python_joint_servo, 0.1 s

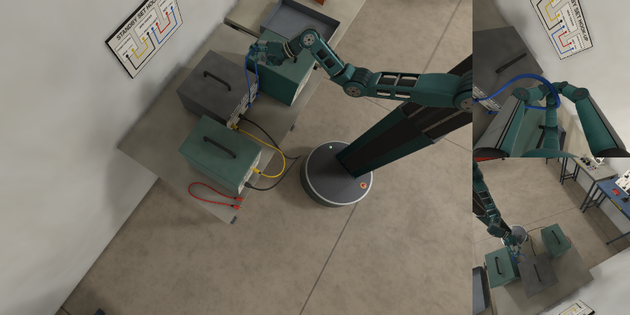R joints 65 53 69 33 -80 48, 433 -644 1273, 35 -84 -42, -72 -53 45, 0, tips 0 -6 153, 6 3 152, -5 3 151. Torso joints 839. Base. Camera 880 -76 2102, -14 -25 -96, -83 56 -3
arm.servo_j([1.142, 0.924, 1.196, 0.577, -1.396, 0.841])
arm.gripper.move(0.000)
arm.move_thumb(0.000, -0.006, 0.153)
arm.move_index(0.006, 0.003, 0.152)
arm.move_middle(-0.005, 0.003, 0.151)
torso.move(0.839)
base.move(0.000, 0.000, 0.000)

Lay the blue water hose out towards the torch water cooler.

arm.servo_j([1.122, 0.793, 1.365, 0.562, -1.434, 0.889])
arm.gripper.move(0.042)
arm.move_thumb(0.000, 0.025, 0.131)
arm.move_index(-0.030, -0.016, 0.119)
arm.move_middle(0.026, -0.015, 0.121)
